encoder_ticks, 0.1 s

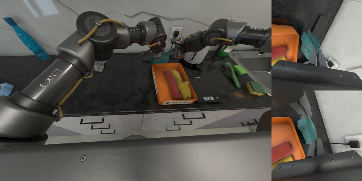R joints 105 47 -112 98 -37 -13 48, 696 -281 134, 66 26 -70, 74 -10 66, 4. L joints 102 -22 -113 51 -49 -11 -103, 697 -186 133, 66 -26 -71, 75 10 66, 5. Torso joints 688. Base. Head -3 56. Camera 121 -4 522, 56 -3 -83, -5 -100 0
3241,2580,771,3158,1623,1900,2594,4,3206,1803,768,2624,1492,1919,872,5,688,0,0,2048,2013,2686

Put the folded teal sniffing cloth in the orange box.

3241,2584,770,3166,1603,1922,2606,2,3200,1809,779,2638,1482,1937,879,3,688,0,0,2048,2013,2686
